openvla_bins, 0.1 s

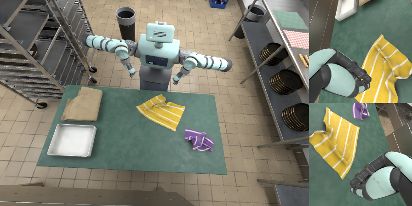R -171 -210 1010, -18 26 95, 57 82 -11, 0, tips 12 35 104, 18 42 105, 3 41 105. L 161 -155 1009, 10 31 95, 80 -59 11, 0, tips 12 -37 103, 19 -43 105, 3 -41 104. Base. Camera 1147, 7 -43 -90

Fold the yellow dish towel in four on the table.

129 130 129 128 128 128 0 128 128 128 128 128 128 128 128 128 128 131 129 127 129 131 0 128 128 128 128 128 128 128 128 128 128 128 128
